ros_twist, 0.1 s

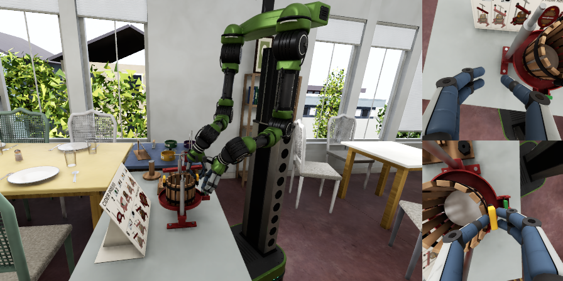R 430 39 919, -14 -9 -99, -92 37 10, 10, tips 0 -13 145, 12 13 147, -12 14 147. L 480 208 942, 48 -11 -87, -31 -95 -5, 27, tips 0 23 145, 12 -22 147, -12 -21 146. Base. Camera 900 920 1386, -51 -82 -27, -86 51 5

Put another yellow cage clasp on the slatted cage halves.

right_twist: {linear: {x: 0.000, y: 0.000, z: 0.000}, angular: {x: 0.00, y: 0.00, z: 0.00}}
right_gripper: {position: 0.019}
right_thumb: {thumb_x: 0.000, thumb_y: -0.038, thumb_z: -0.001}
right_index: {index_x: 0.000, index_y: 0.037, index_z: -0.004}
right_middle: {middle_x: 0.000, middle_y: 0.034, middle_z: -0.005}
left_twist: {linear: {x: 0.000, y: 0.000, z: 0.000}, angular: {x: 0.00, y: 0.00, z: 0.00}}
left_gripper: {position: 0.028}
left_thumb: {thumb_x: 0.000, thumb_y: 0.000, thumb_z: 0.000}
left_index: {index_x: 0.000, index_y: 0.000, index_z: 0.000}
left_middle: {middle_x: 0.000, middle_y: 0.000, middle_z: 0.000}
cmd_vel: {linear: {x: 0.000, y: 0.000}, angular: {z: 0.00}}
